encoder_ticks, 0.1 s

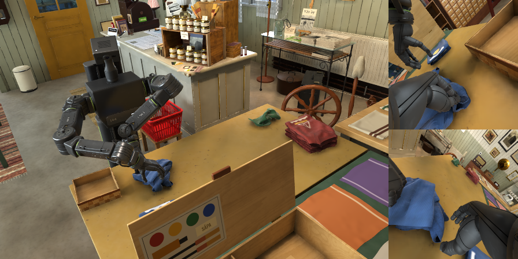R joints 87 26 -85 65 114 -68 -52, 602 -58 88, 0 1 -100, 8 100 1, 48, tips 12 9 104, 18 70 105, 3 70 105, -10 70 102, -23 72 92. L joints 111 0 -121 110 61 -67 118, 445 -77 22, 0 0 -100, -100 5 0, 0, tips 10 -40 103, 18 -39 104, 2 -40 104, -11 -38 102, -23 -40 92. Torso joints 609. Base. Camera 1544 -347 888, -75 41 -52, 51 85 -8
3037,2338,1086,2784,3347,1278,1459,48,12,9,104,18,70,105,3,70,105,-10,70,102,-23,72,92,3309,2044,669,3300,2744,1289,3393,0,10,-40,103,18,-39,104,2,-40,104,-11,-38,102,-23,-40,92,609,0,0,2048

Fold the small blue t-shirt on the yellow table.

3038,2338,1086,2784,3347,1278,1459,48,12,9,104,17,69,105,3,70,105,-10,70,102,-23,71,92,3337,2045,684,3310,2774,1286,3386,0,19,-74,78,15,-19,92,5,-30,99,-10,-39,102,-23,-40,92,608,0,0,2048
